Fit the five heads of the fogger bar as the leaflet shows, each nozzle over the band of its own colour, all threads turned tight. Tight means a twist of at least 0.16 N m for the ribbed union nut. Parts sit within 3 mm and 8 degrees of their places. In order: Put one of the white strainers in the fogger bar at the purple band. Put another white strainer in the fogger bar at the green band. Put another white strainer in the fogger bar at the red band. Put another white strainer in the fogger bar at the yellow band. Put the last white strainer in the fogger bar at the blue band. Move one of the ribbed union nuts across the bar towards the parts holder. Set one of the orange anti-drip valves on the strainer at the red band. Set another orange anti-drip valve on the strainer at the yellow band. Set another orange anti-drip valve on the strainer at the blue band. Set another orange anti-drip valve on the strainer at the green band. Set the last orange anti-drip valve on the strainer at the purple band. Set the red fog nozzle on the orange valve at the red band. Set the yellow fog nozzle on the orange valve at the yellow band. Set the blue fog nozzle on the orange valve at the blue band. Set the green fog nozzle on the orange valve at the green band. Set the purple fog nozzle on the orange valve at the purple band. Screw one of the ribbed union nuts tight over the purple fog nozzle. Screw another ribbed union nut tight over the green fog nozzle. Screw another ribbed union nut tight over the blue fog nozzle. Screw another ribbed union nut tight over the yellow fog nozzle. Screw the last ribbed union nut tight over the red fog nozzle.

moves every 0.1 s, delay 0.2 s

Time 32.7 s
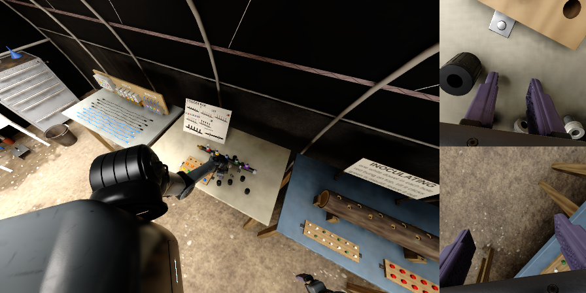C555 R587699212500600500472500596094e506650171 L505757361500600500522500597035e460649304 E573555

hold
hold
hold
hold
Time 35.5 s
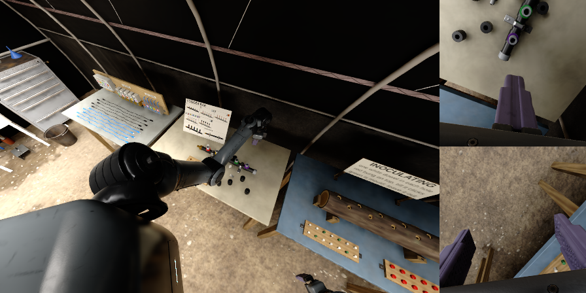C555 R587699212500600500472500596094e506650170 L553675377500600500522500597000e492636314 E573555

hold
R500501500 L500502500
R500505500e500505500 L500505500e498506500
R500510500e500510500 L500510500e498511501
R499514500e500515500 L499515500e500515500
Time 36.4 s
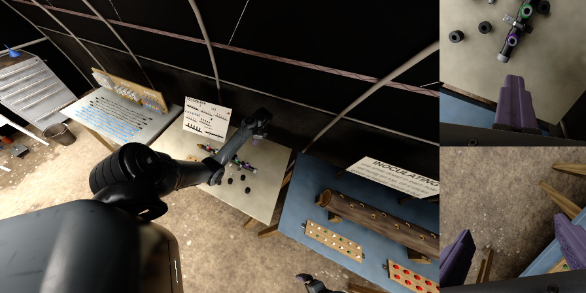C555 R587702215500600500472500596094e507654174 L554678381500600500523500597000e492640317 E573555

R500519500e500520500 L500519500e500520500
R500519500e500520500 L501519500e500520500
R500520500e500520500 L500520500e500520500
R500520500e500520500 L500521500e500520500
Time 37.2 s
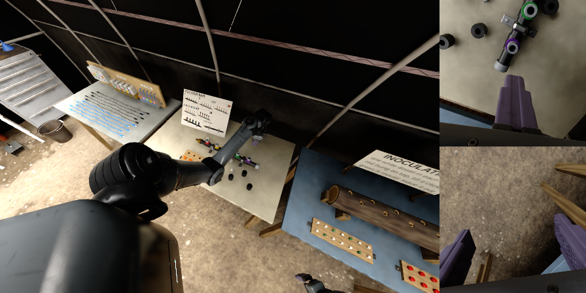C555 R589707216500600500470500596094e509659173 L554684381500600500521500598000e492644316 E573555

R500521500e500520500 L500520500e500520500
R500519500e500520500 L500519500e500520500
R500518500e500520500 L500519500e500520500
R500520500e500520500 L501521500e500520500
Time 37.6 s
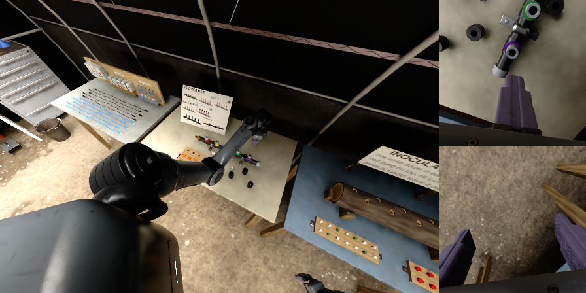C555 R585706213500600500472500596094e504657172 L551683379500600500523500597000e490643315 E573555

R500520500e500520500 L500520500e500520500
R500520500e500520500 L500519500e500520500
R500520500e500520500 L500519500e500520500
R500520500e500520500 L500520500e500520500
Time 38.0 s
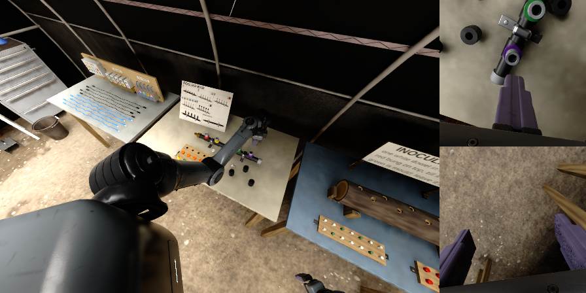C555 R586703218500600500471500596094e506654176 L551679383500600500522500598000e490640319 E573555

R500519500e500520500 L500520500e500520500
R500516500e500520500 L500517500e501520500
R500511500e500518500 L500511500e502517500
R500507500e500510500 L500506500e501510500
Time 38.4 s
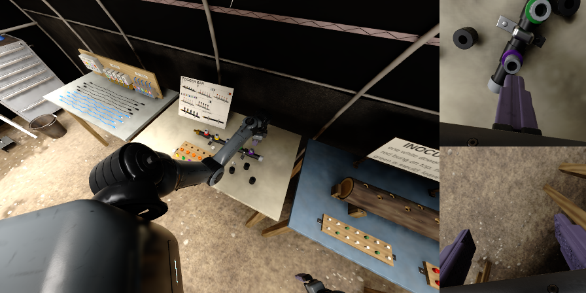C555 R586704215500600500472500596094e506655174 L554680380500600500523500597000e492641317 E573555

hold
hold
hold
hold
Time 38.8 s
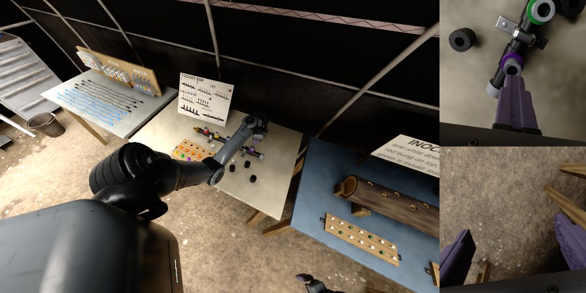C554 R586701218500600500471500596094e506652175 L552677383500600500522500598000e491638319 E573555

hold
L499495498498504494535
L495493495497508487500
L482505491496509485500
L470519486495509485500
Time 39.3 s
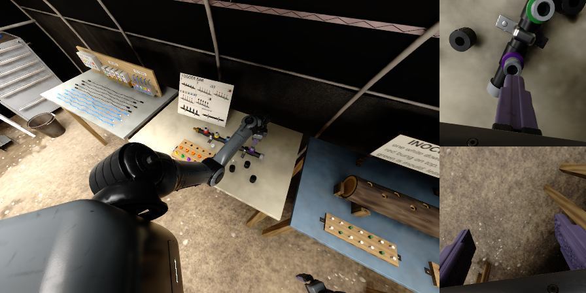C554 R587700217500600500471500596094e507652175 L552675382507600498526500597000e493639314 E573555

L464526484494509486500
L462528484494509486500
L462528484494509486500
L463528484493509487500
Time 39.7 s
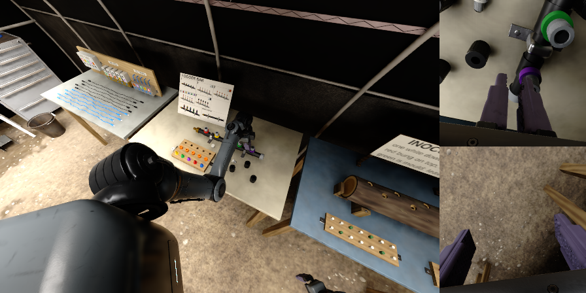C555 R587700217500600500471500596094e507652175 L539683376529595487539500592031e495643298 E573555

L471524486492509487500
L480518489492508488500
L491510494495505493500
L497503499
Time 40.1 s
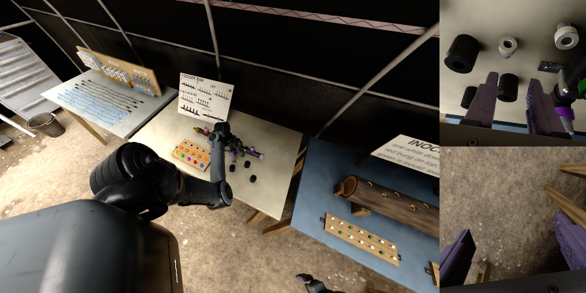C555 R587700217500600500471500596094e507652175 L525694369546585472552500586035e502639297 E573555

hold
hold
L500504501500497500500
L500509502500495500500
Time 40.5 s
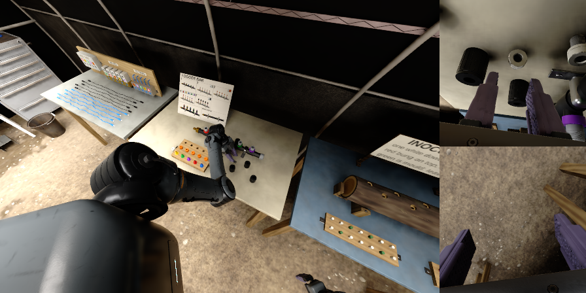C555 R587700217500600500471500596094e507652175 L523696368548582469554500584035e502638298 E573555

L500515501
L500518500
L500515500501499500500
L500510500501499500465
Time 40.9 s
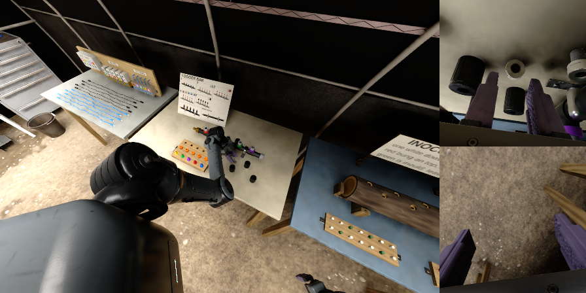C555 R587700217500600500471500596094e507652175 L523702368549582471550501586035e500640298 E573555

L500506500500500500500
hold
hold
hold
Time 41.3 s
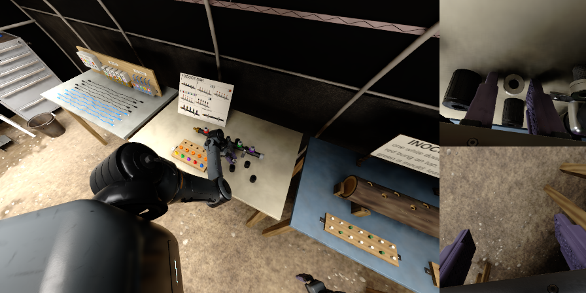C555 R587700217500600500471500596094e507652175 L523705369550582471550500587024e498641298 E573555

hold
L500498500501501502500
L499487502508506512500
L501476504515512523500
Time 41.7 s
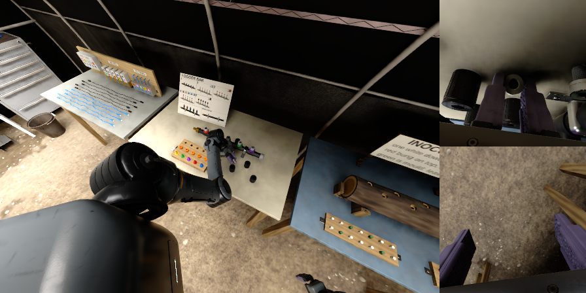C555 R587700217500600500471500596094e507652175 L523704369548583472550500586022e498641297 E573555

L513471503518514525500
L525470504519513523500
L533472505520513521500
L537474505521513521500
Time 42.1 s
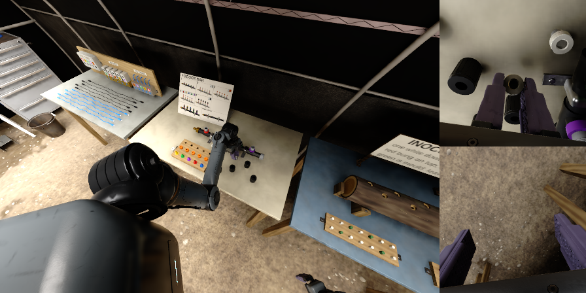C555 R587700217500600500471500596094e507652175 L529692370511599490566500575022e484648297 E573555

L539476506522513520500
L542478507524514519500
L540481508525514519500
L533485508526514517500
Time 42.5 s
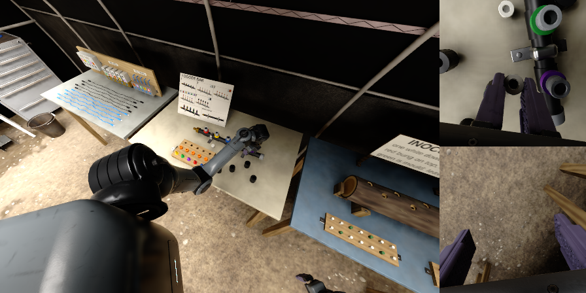C555 R587700217500600500471500596094e507652175 L546681373481595526580500560022e480643317 E573555

L523490507523512513500
L510496504512506507500
L502499502503501502500
hold
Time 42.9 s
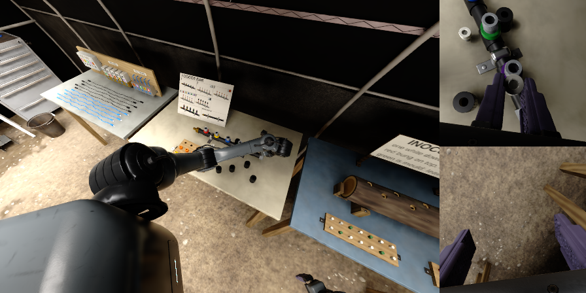C554 R587700217500600500471500596094e507652175 L556677375470577557589500546022e486633331 E573555

hold
L497501507
L492503513
L491504515
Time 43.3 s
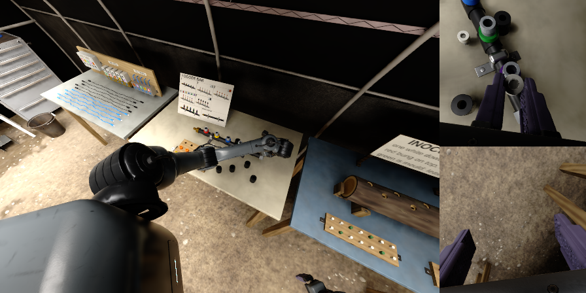C554 R587700217500600500471500596094e507652175 L556677377470576557589500546022e485633331 E573555

L493504511
L496504507
L498505504
L499509501
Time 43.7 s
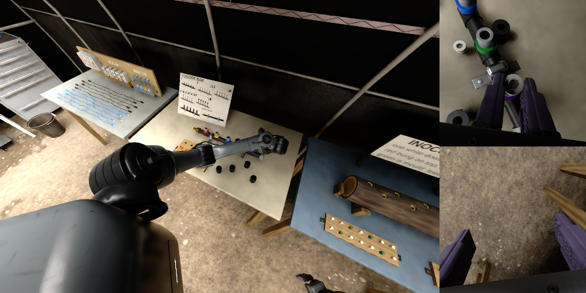C554 R587700217500600500471500596094e507652175 L553679382470576557589500547022e483632333 E573555

L500513500
L500513500
L500511500
L500506500
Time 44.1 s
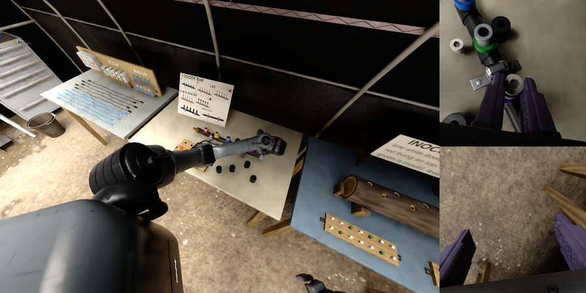C554 R587700217500600500471500596094e507652175 L552684382470576557589500547022e483632334 E573555

hold
hold
L500504500500501499513
hold
hold
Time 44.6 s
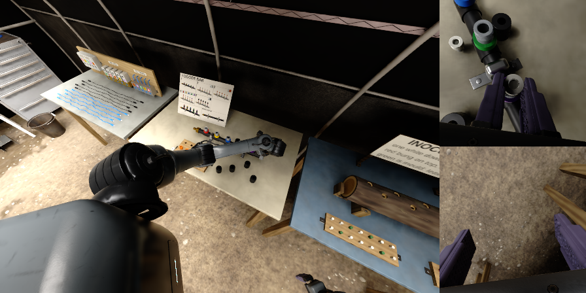C554 R587700217500600500471500596094e507652175 L552685382469576557588500547022e483632334 E573555

L500504501499500500500
hold
hold
L500497500
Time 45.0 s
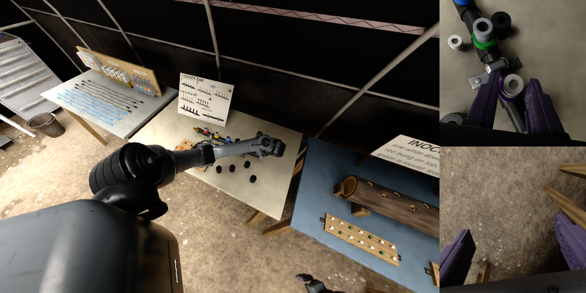C554 R587700217500600500471500596094e507652175 L552686382470576557589501546035e483632334 E573555

L498487500
L495476500499502499500
L486472502491513497500
L475474505483524495500e460529477
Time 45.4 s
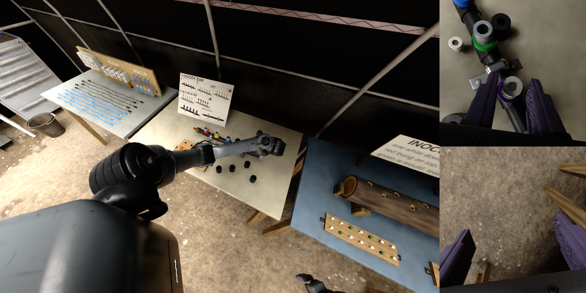C555 R587700217500600500471500596094e507652175 L552681382471577557589500546035e481633333 E573555

L466484507481527495500e464531465
L462493508482526496500e485527456
L462506508481527499500e510519453
L462521506479529502500e528508462
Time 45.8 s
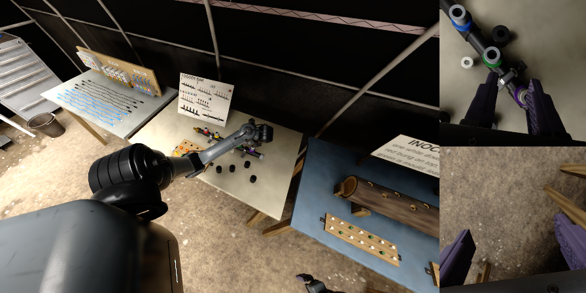C554 R586701218500600500471500596094e506653175 L539673385494590542599501513035e468646319 E573555

L467534502478531504500
L476543498478531507500
L486542498484524506500
L495533500493511503500
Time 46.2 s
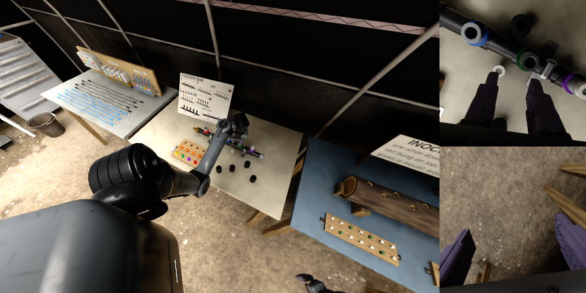C555 R587700217500600500471500596094e507652175 L524683386503599511595500468035e481646310 E573555

L498522499
L499510499500500500500
hold
hold
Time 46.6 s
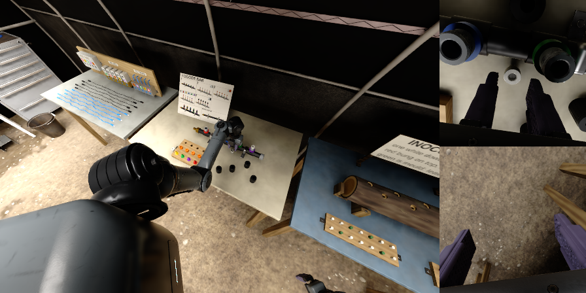C554 R587700217500600500471500596094e507652175 L522696386500600500589500454035e478645313 E573555

hold
L500509499
L501517500
L500516500
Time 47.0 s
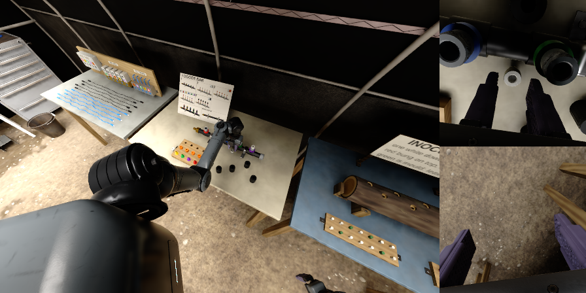C554 R587700217500600500471500596094e507652175 L522696386500600500589500454035e477645314 E573555

L500510501
L500505500
hold
hold
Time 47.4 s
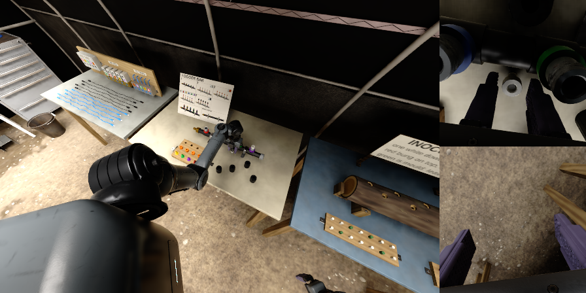C554 R587700217500600500471500596094e507652175 L522702386500600500589500454035e474645316 E573555

L500500500500500500465
hold
hold
hold
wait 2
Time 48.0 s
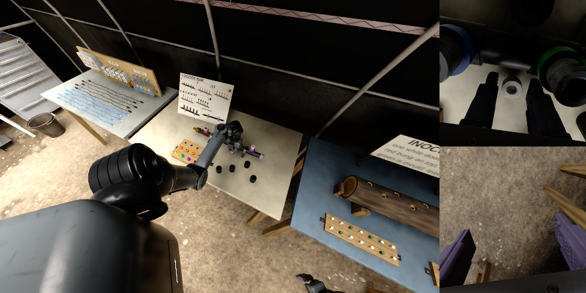C554 R587700217500600500471500596094e507652175 L522702386500600500589500454032e474645316 E573555

L500498500
L500486500
L501472501
L504461502
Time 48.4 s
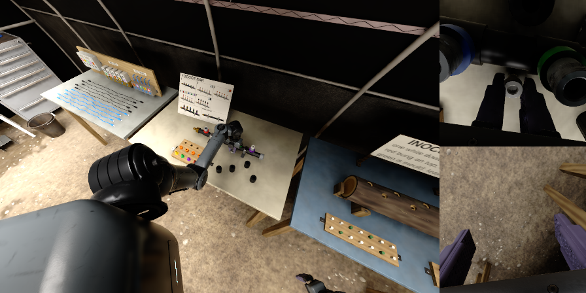C555 R587700217500600500471500596094e507652175 L522701386500600500589500454021e476645315 E573555

L508455503
L515455507
L521462511
L522479513
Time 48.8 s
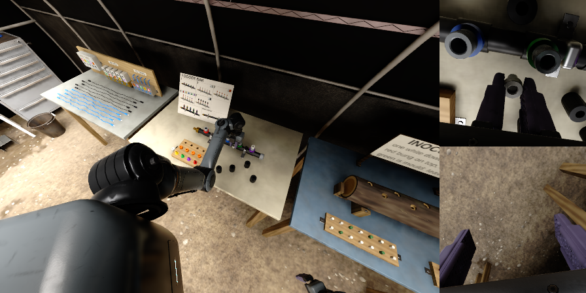C555 R587700217500600500471500596094e507652175 L524684387500600500589500454021e488641314 E573555

L520496511
L511502505
L504501501
hold
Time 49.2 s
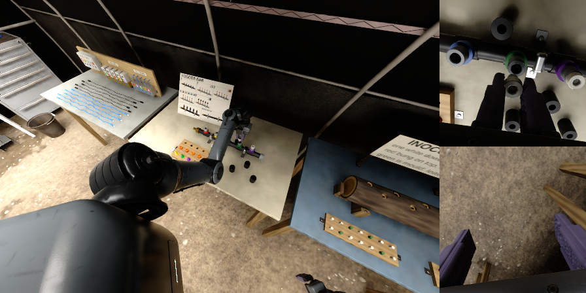C554 R587700217500600500471500596094e507652175 L533676392499600500589501454021e491637320 E573555

hold
L499506500
L499512500
L499514500
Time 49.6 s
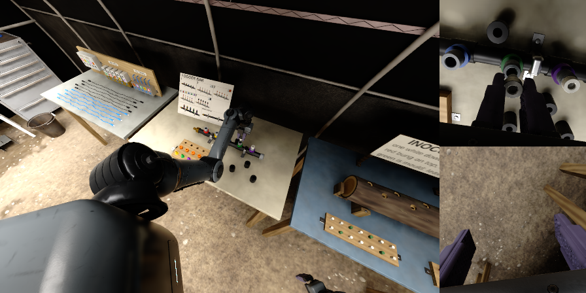C555 R587700217500600500471500596094e507652175 L534677392500600500589500454021e491637320 E573555

L500513500
L500513501
L500513501
L500509500
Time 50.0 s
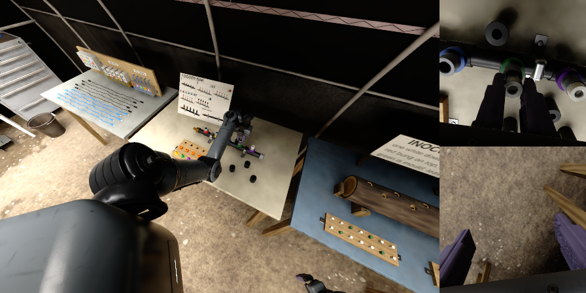C555 R587700217500600500471500596094e507652175 L534683392500600500589500454021e487638322 E573555

hold
hold
L500501500500500500514
hold
hold
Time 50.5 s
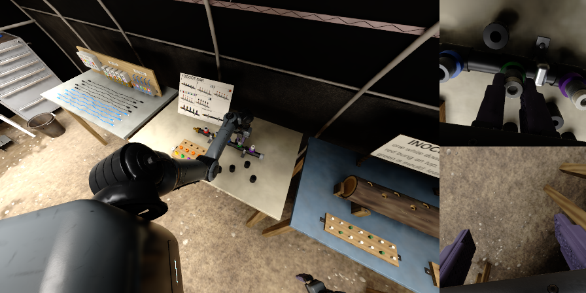C554 R587700217500600500471500596094e507652175 L533685392500600500589500454021e486638322 E573555

hold
hold
hold
L498494499500495500500
L495485499500488500500
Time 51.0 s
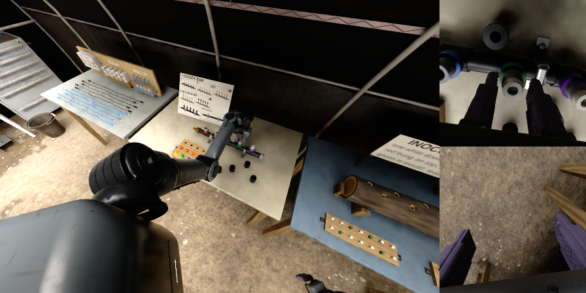C555 R587700217500600500471500596094e507652175 L533686392500600500589500454035e486638322 E573555

L485482500500483500500
L467485500500482500500
L453491499500482500500
L447497498500482500500
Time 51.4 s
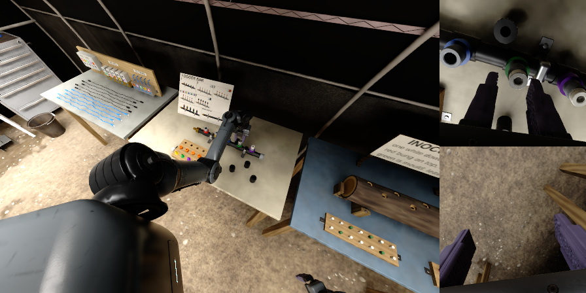C555 R588700217500600500471500596094e507652175 L528679392500600500596500472035e487640317 E573555

L446500499500481500500
L446501499499482501500
L446503500499482501500
L446505499500482500500
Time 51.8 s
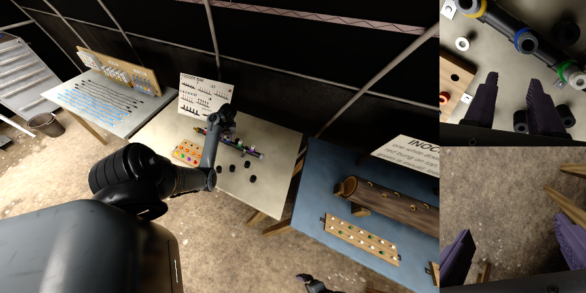C555 R587700217500600500471500596094e507652175 L505678391501600500600499500035e482645310 E573555

L446505499500482500500
L447506499500482501500
L447506500500482501500
L446507499500482501500
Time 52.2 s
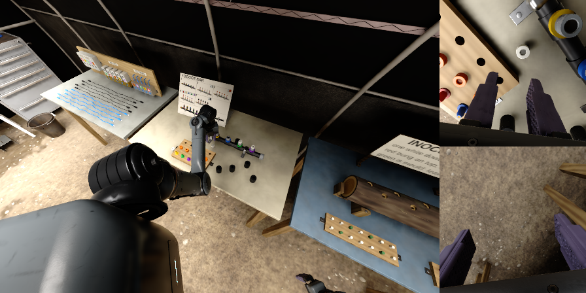C554 R587700217500600500471500596094e507652175 L481680391501600500596499528035e476648307 E573555

L447508499500482501500
L447509499500481500500
L447510499500482500500
L448512499500482501500
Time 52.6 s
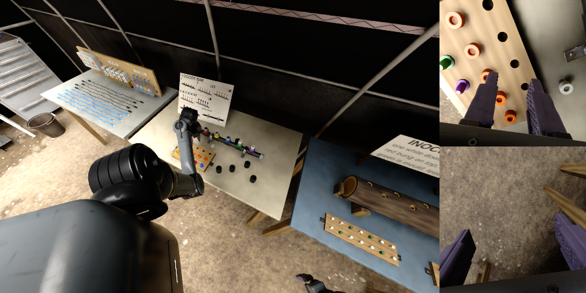C554 R587700217500600500471500596094e507652175 L457683390500600499584500554035e468650307 E573555

L448514499500482501500
L448515499500482500500
L456517499501481500500
L469518500501482501500
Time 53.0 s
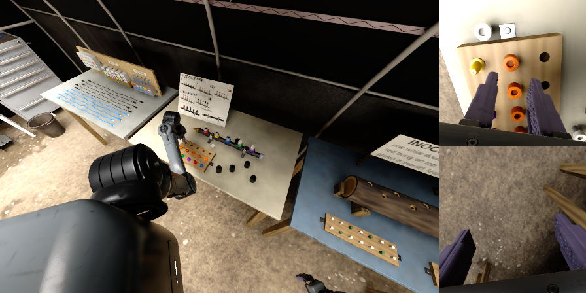C554 R587700217500600500471500596094e507652175 L433689390500600499566500575035e459650308 E573555

L482515500500486501500
L493507500
L499501500
hold
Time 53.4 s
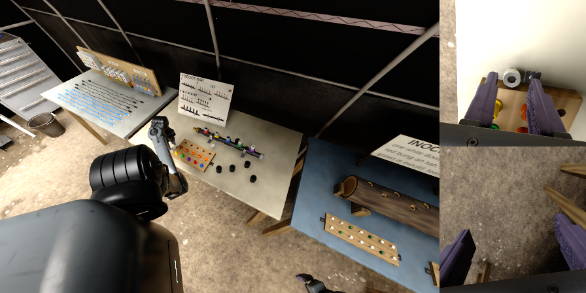C555 R587700217500600500471500596094e507652175 L421696389500600500546500589035e453651308 E573555

hold
L502505499
L503509499
L502510499
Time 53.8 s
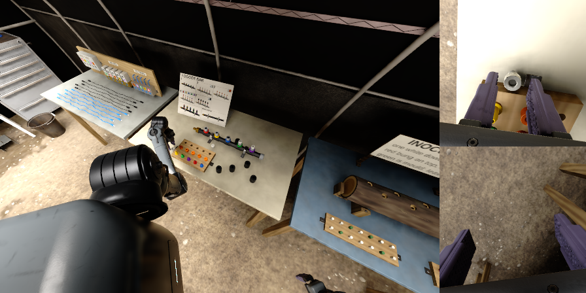C555 R587700217500600500471500596094e507652175 L421696389500600500546500589035e453651307 E573555

L501509500
L500509501
L500509500
hold
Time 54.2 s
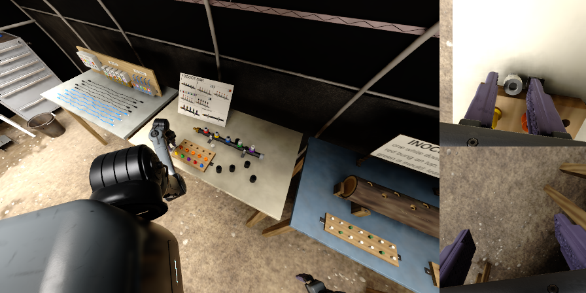C555 R587700217500600500471500596094e507652175 L422701389500600500546500589035e451651306 E573555

hold
L500500500500500500465
hold
hold
hold
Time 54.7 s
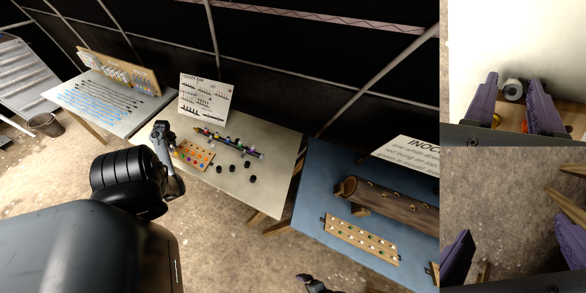C555 R587700217500600500471500596094e507652175 L422702389500600500546500589035e451651306 E573555

hold
hold
L501498500
L502485502
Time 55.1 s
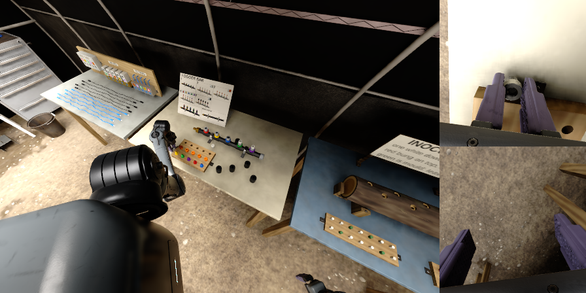C554 R587700217500600500471500596094e507652175 L422702389500600500546500589022e451651305 E573555

L506471504
L518464512
L530464518
L538469523
